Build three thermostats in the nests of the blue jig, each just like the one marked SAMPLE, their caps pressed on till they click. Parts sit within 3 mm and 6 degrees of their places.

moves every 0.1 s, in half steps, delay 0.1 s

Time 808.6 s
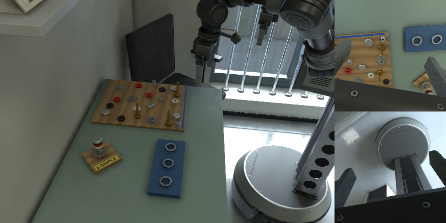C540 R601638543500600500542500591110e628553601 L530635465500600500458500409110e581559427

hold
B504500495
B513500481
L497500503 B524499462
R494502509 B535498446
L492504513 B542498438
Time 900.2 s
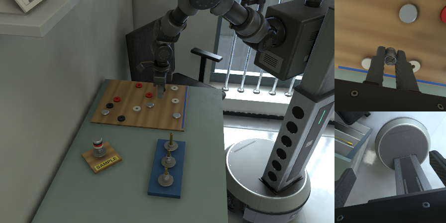C540 R601638598500600500585500552110e655552631 L494686498500600501513499599016e527565477

L517474387
L518476387
L519476386
L518476387
L518478387
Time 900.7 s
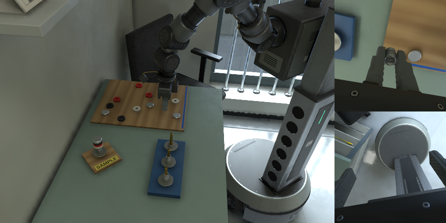C540 R601638598500600500585500552110e655552631 L499679467500600501512499599016e541561468

L518480389
L518484393
L515488403
L512496429
L509502454
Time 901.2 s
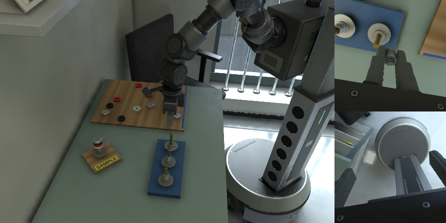C540 R601638598500600500585500552110e655552631 L503677445500600501512499599016e548561462

L503504480
hold
hold
hold
hold
L501510502
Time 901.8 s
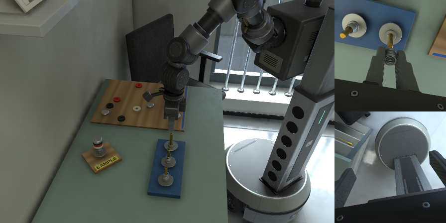C540 R601638598500600500585500552110e655552631 L503677443500600500512500599016e547562461

L503522501
L503530501
L500528500
L500526500
L500524500
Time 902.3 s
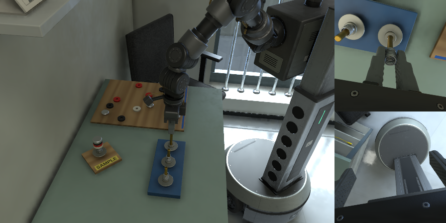C540 R601638598500600500585500552110e655552631 L503683443500600500512500599016e545566459

L502530499
L500540500
L500546500
L500546500
L501538502
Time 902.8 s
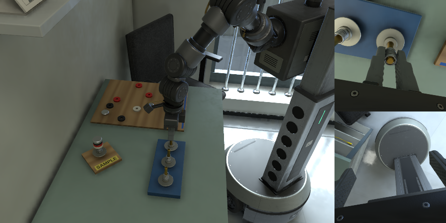C540 R601638598500600500585500552110e655552631 L503693443500600500512500599016e541572456

L501528502
L500516500
hold
hold
hold
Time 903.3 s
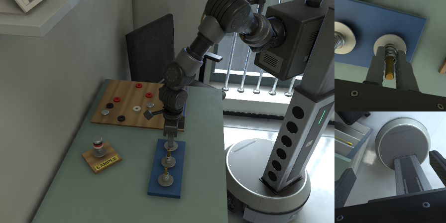C540 R601638598500600500585500552110e655552631 L503697443500600500512500599016e540575455

L502500499500500500511
hold
hold
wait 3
L500486500
L500470500
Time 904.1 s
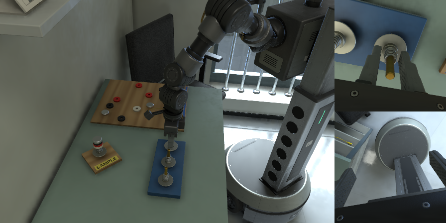C540 R601638598500600500585500552110e655552631 L503696443500600500512500599027e540574455

L500446500
L500432504500500500520
L491434516
L481452535
L464472563
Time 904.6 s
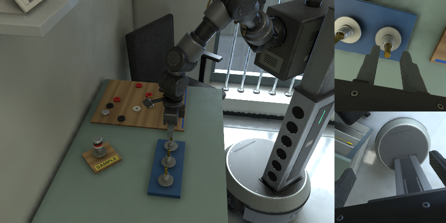C540 R601638598500600500585500552110e655552631 L501682446499600500512500599046e544565460

L450490583
L441502599
L440510603
L440514603
L442518601
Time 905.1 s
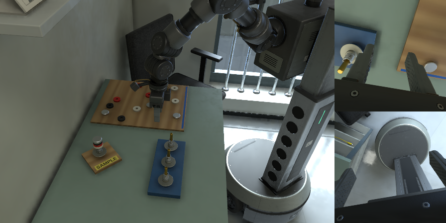C540 R601638598500600500585500552110e655552631 L486683471500600500512500599047e533566469

L441524599
L441528599
L443534598
L444536596
L449544587
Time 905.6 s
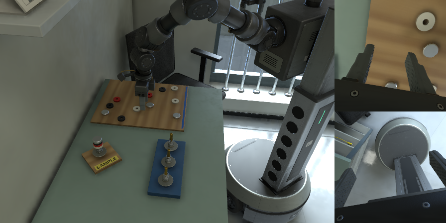C540 R601638598500600500585500552110e655552631 L473690493500600500512500599047e518576478

L457548574
L471544549
L484534525
L495518508
hold
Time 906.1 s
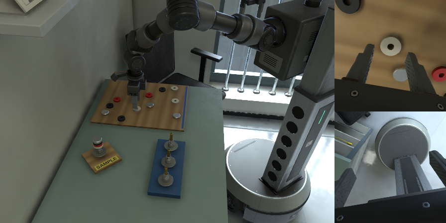C540 R601638598500600500585500552110e655552631 L466700504500600500512500599047e510587483

hold
hold
hold
L501512502
L503526501
L502534499e489522504
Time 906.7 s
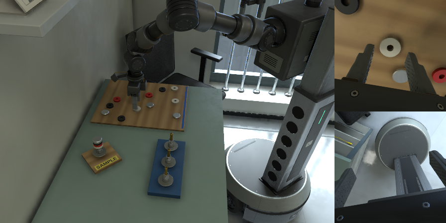C540 R601638598500600500585500552110e655552631 L466701504500600500512500599047e509589483

L500532500
L500522500
L500510500
L500502500
hold
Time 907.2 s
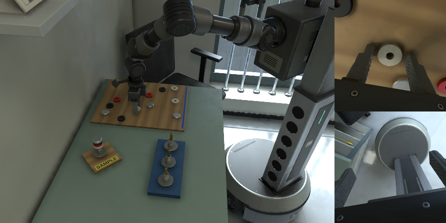C540 R601638598500600500585500552110e655552631 L466706504500600500512500599047e507592484

hold
L500500500500500500480
hold
hold
hold
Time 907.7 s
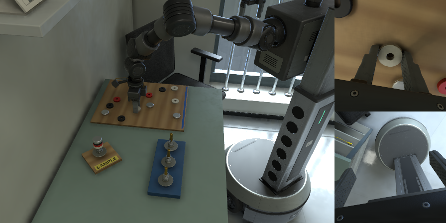C540 R601638598500600500585500552110e655552631 L467707504500600500512500599034e507592484

hold
L502498499500500500493
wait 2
L500500500
L500498500
L504490492
L508478480
L515466454
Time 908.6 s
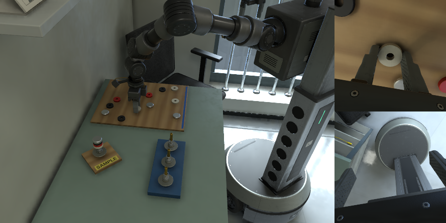C540 R601638598500600500585500552110e655552631 L467704502500600500512500599034e509590483

L522458428
L531456405
L533458394
L533460389
L533462389
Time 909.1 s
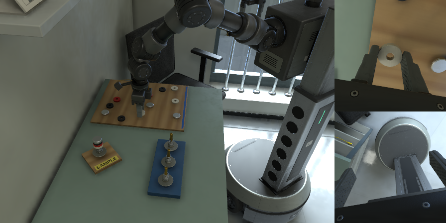C540 R601638598500600500585500552110e655552631 L474695480499600501512499599034e519578475

L535464389
L536466391
L533466389
L533466387
L535468389
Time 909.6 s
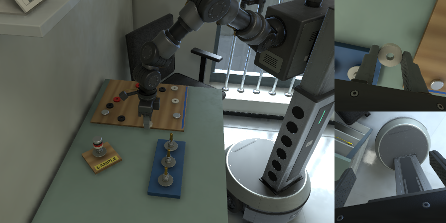C540 R601638598500600500585500552110e655552631 L483686450500600501512499599034e530572467

L535468389
L535468389
L533468387
L535470387
L533472389
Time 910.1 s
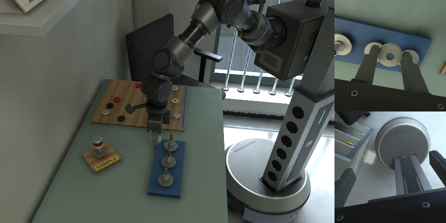C540 R601638598500600500585500552110e655552631 L492678423500600501512499599034e537572460

L533474394
L530474403
L522482428
L515488454
L507494478
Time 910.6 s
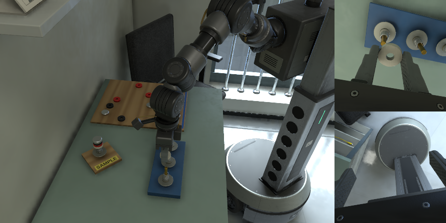C540 R601638598500600500585500552110e655552631 L498674404500600501512499599034e541576453

L504496492
hold
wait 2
L500514500
L500530500
L500548500
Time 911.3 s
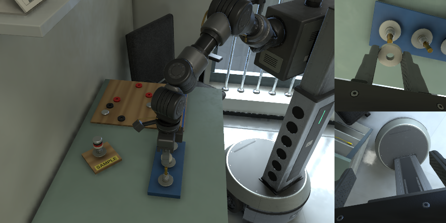C540 R601638598500600500585500552110e655552631 L498675404500600500512500599034e541578452

L500554500
L500544500
L500530500
L500528500
L501534502
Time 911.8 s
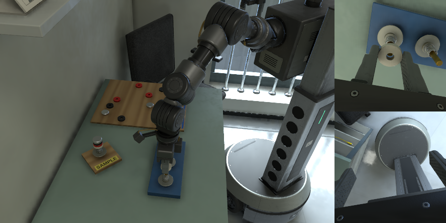C540 R601638598500600500585500552110e655552631 L498686403500600500512500599034e539584450

L501536502
L500532500
L500518500
hold
hold
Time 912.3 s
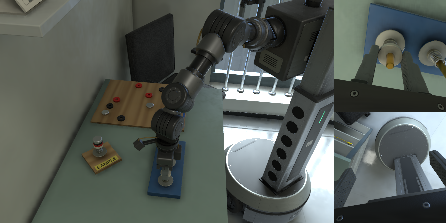C540 R601638598500600500585500552110e655552631 L498692404500600500512500599034e538588449

hold
hold
L502500499500502500510
hold
hold
hold
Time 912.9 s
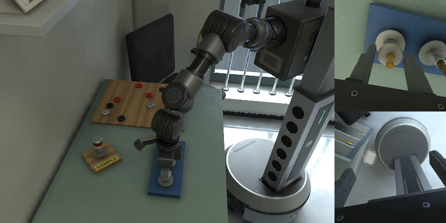C540 R601638598500600500585500552110e655552631 L498692404500600500513500599044e538588449

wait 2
L500484500
L501470502500498500503
L500454506
L502448516500500500500
L506456545
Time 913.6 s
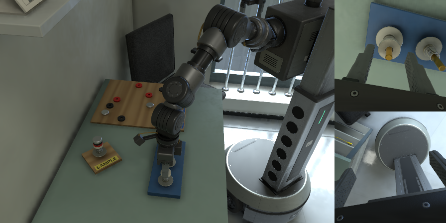C540 R601638598500600500585500552110e655552631 L498685405500600500513500599047e539582451

L510470577
L511482605
L514488617
L516496622
L516500622
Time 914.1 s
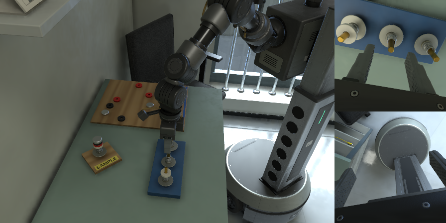C540 R601638598500600500585500552110e655552631 L501680429500600500513500599047e542567460

L513502621
L513504621
L513508621
L513508621
L513510621
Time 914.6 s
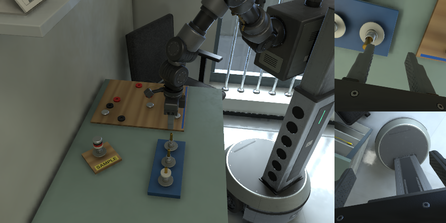C540 R601638598500600500585500552110e655552631 L504682462500600500513500599047e541559469

L515512620
L515516620
L514518618
L512520619
L512524617
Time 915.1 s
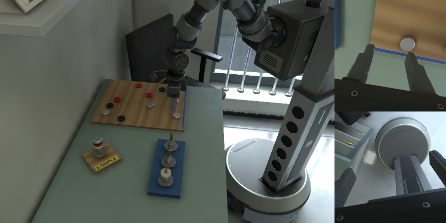C540 R601638598500600500585500552110e655552631 L507686491500600500513500599047e534559478

L512528617
L514534617
L512542607
L510546590e436548552
L507544559
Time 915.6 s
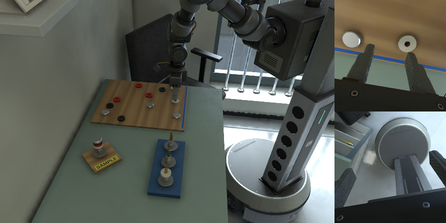C540 R601638598500600500585500552110e655552631 L510696517500600500513500599047e518568490

L504536533
L502520512
hold
hold
hold
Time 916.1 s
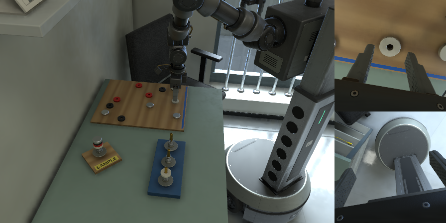C540 R601638598500600500585500552110e655552631 L510699519500600500513500599047e514573492

L500500500
L500508500
L499520498
L500530500
L500534500
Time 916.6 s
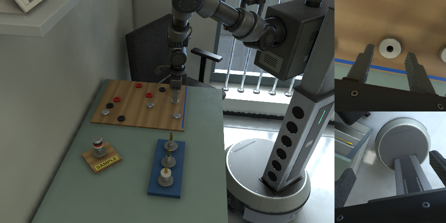C540 R601638598500600500585500552110e655552631 L510703519500600500513500599047e512577492

L500528500
L502516499
L500504500
L500500500
L500500500500500500480
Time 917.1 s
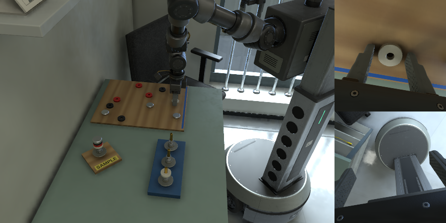C540 R601638598500600500585500552110e655552631 L510706519500600500513500599047e510581492

hold
hold
hold
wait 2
L499488492
L498476477
